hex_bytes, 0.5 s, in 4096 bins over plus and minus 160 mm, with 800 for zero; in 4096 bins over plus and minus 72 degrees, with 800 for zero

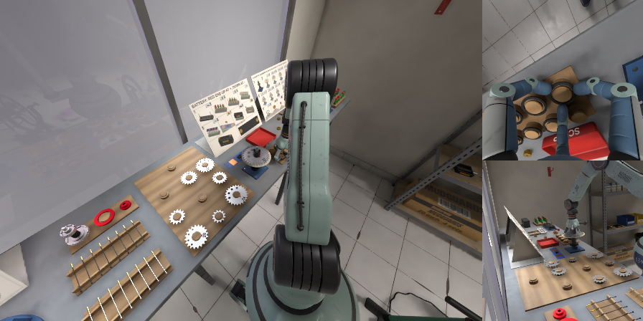R 219 658 619, 0 100 0, -98 0 20, 38, tips 0 -27 132, 23 13 132, -24 13 132. Base. Camera 673, 0 74 67, 100 0 0

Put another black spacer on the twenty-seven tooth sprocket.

80080279A800800800D738008008008008008007FC80D808800800800
